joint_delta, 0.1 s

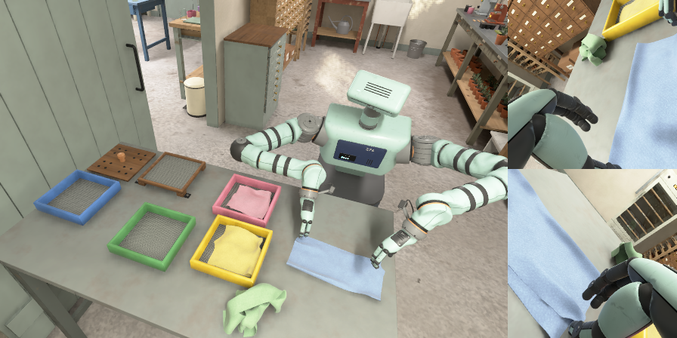R joints 85 65 -59 131 80 -104 112, 528 -132 52, 9 0 -100, 99 8 9, 26, tips 13 20 104, 18 58 105, 3 59 106. L joints 125 66 -99 99 114 -50 31, 610 107 122, 0 0 -100, -74 67 0, 52, tips 13 -7 104, 18 -71 105, 3 -72 105. Torso joints 113. Base. Camera 1223 -118 858, -74 -23 -63, -32 94 4

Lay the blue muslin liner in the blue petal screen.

R493518535486522579355499t500500500i500500500m500501500 L500500500500500500500501t500500500i500499500m500500500 B500500500
